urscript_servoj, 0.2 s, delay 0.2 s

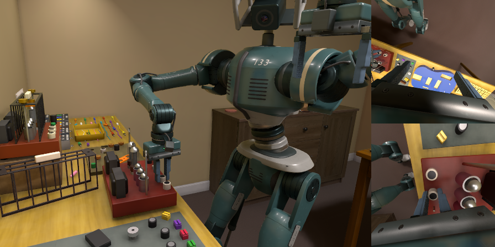R joints 78 29 -97 108 -104 81 -8, 390 -73 56, 0 0 -100, 100 -2 0, 22. L joints 23 126 11 122 -42 99 -148, 252 332 409, 0 0 -100, 0 100 0, 110. Torso joints 415. Base. Camera 767 611 437, -54 -80 -25, -83 56 2
servoj([1.3680, 0.5032, -1.7004, 1.8832, -1.8088, 1.4131, -0.1370]) # right
rq_move(203) # right
servoj([0.3992, 2.2016, 0.1953, 2.1291, -0.7250, 1.7275, -2.5797]) # left
rq_move(0) # left
set_torso([0.415])
set_base([0.000, 0.000, 0.0000])

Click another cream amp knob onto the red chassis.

servoj([1.3687, 0.5034, -1.6996, 1.8838, -1.8078, 1.4141, -0.1370]) # right
rq_move(178) # right
servoj([0.3990, 2.2008, 0.1944, 2.1306, -0.7261, 1.7261, -2.5789]) # left
set_base([0.000, 0.000, -0.0006])
